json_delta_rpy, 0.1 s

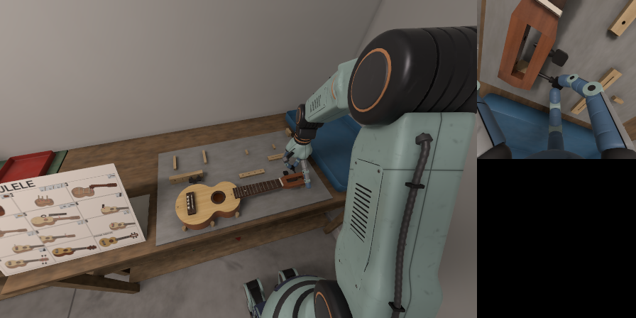R 423 -149 81, -2 -2 -100, 100 -1 -2, 81, tips 0 -118 121, 12 4 148, -14 5 148. Base. Camera 48 190 667, 62 -16 -77, -26 -97 0

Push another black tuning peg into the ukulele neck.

{"arm": {"position": {"x": -4.8, "y": -0.5, "z": 0.1}, "grip": 0.47}}
